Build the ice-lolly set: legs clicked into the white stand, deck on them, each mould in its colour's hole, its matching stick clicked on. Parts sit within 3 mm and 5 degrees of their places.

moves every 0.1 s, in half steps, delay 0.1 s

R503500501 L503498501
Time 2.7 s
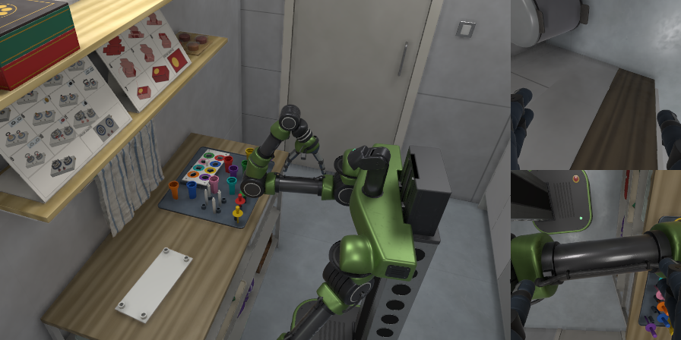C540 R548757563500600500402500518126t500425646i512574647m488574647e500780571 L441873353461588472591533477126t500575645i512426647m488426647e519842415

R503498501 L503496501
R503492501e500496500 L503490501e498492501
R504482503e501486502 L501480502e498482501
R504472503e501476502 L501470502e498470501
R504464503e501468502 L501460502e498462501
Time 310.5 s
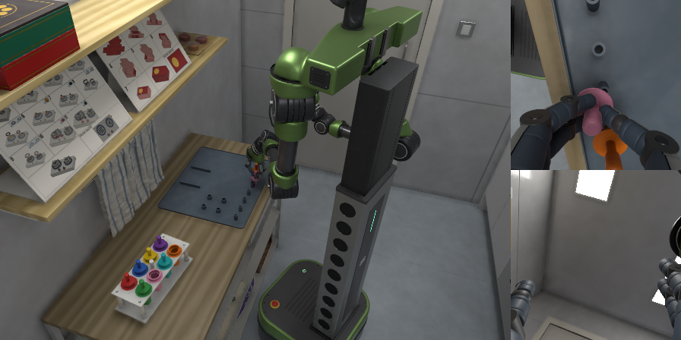C540 R554695645485402513576481438126t500425646i512574647m488574647e642735574 L501820630500600500415500552003t500511645i512491647m488490646e526754536

L493410489502496500500
L485392474500492500500
L472392448500486500500
L457406424498478500500
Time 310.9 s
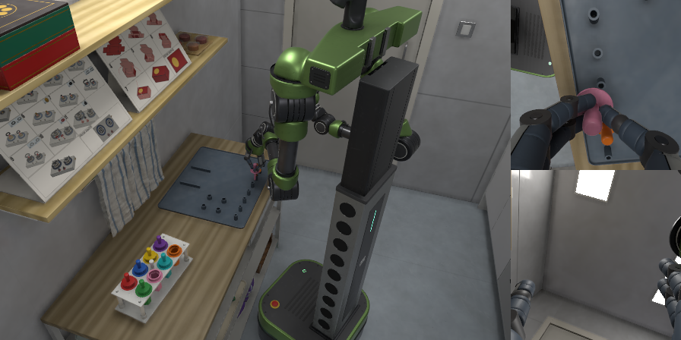C540 R554695645485402513576481438126t500425646i512574647m488574647e642735574 L499803627500600501413500549003t500511645i512491647m488490646e526755533

L443434403498472500500
L434454392498468500500
L431472385500466500500
L429480383500466500500
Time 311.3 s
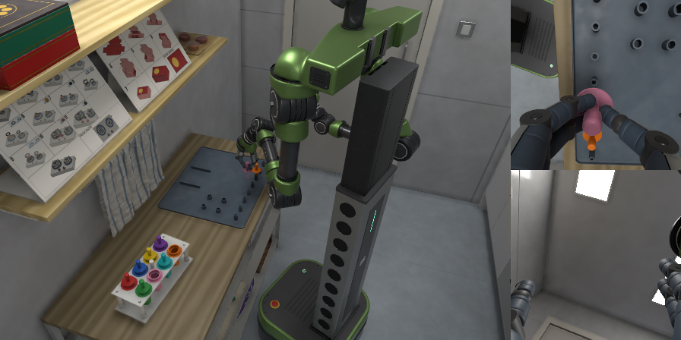C540 R554695645485402513576481438126t500425646i512574647m488574647e642735574 L490794612501600500406500535003t500511645i512491647m488490646e527755525

L429484381498466500500
L429484381498466500500
L431486383498464502500
L429486383498464502500
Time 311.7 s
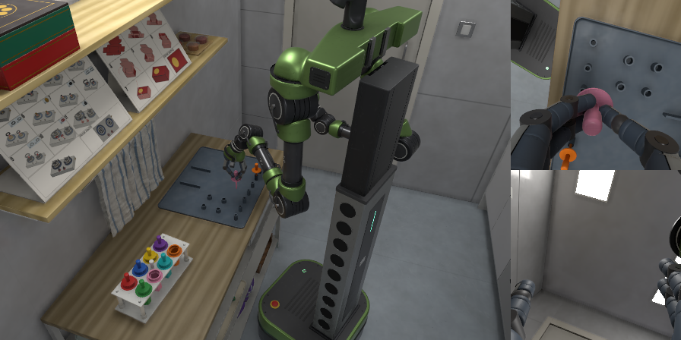C540 R554695645485402513576481438126t500425646i512574647m488574647e642735574 L476790590501600501401501513003t500511645i512491647m488490646e533754513

L429486383498464502500
L429486383498466500500
L429486383498466500500
L429486383498466500500
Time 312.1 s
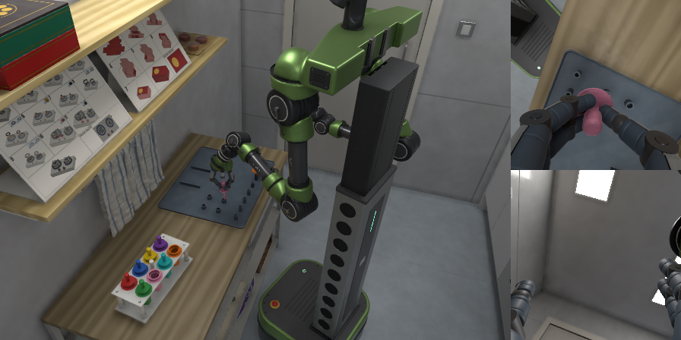C540 R554695645485402513576481438126t500425646i512574647m488574647e642735574 L466788572501600501400502494003t500511645i512491647m488490646e538754511

L429484383498466502500
L427484383498466502500
L427484383498464502500
L427486383498464500500
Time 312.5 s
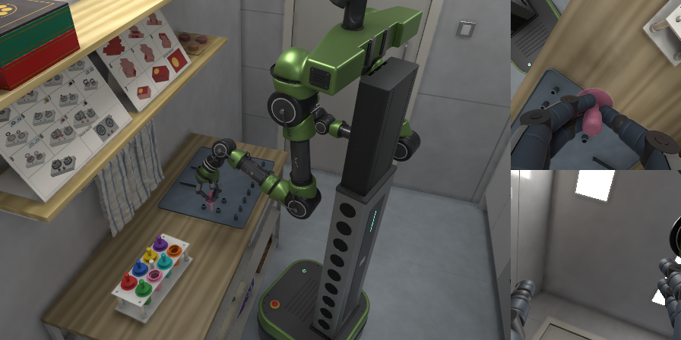C540 R554695645485402513576481438126t500425646i512574647m488574647e642735574 L454785552502600501403502474003t500511645i512491647m488490646e542753515

L427486383498464500500
L427486383498466502500
L427484383496466502500
L427484383496466502500
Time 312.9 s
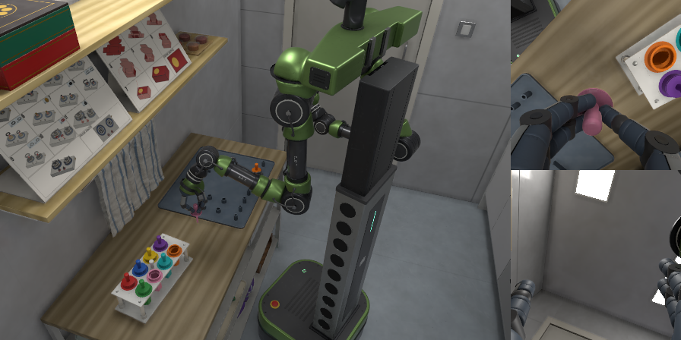C540 R554695645485402513576481438126t500425646i512574647m488574647e642735574 L440783530502600501412502453003t500511645i512491647m488490646e535755522

L427484383498466500500
L427486383498464500500
L427486383498464500500
L427484383496464500500
